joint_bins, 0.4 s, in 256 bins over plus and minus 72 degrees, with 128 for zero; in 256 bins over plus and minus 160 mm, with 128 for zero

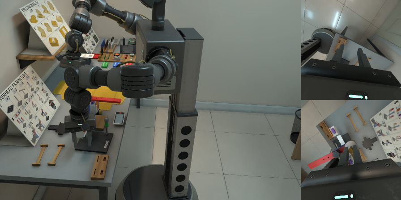R joints 120 -6 -104 95 -59 18 -42, 472 105 337, 13 22 -97, 86 -52 0, 15. L joints 131 64 -134 117 -77 13 -130, 419 461 257, 0 0 -100, 100 4 0, 42. Torso joints 772. Base. Camera 338 1418 1002, -16 -85 -50, -99 16 4

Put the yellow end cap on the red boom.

126 127 127 127 128 127 128 1 128 128 128 128 128 128 128 97 128 128 128 128
